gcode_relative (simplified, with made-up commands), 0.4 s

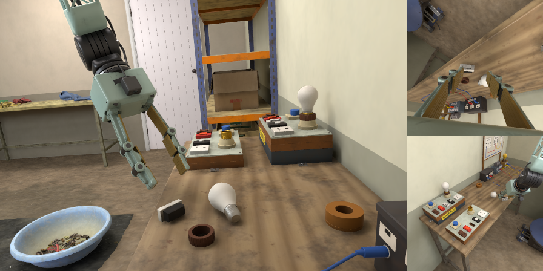R 497 498 81, 46 -40 -79, 71 70 6, 70. Base. Camera 636 -70 294, -8 97 -25, 99 6 -9

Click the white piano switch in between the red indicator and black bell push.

G91 G1 X-3.6 Y-26.4 Z-15.2 A-2.2 B0.6 C2.0 S70.4
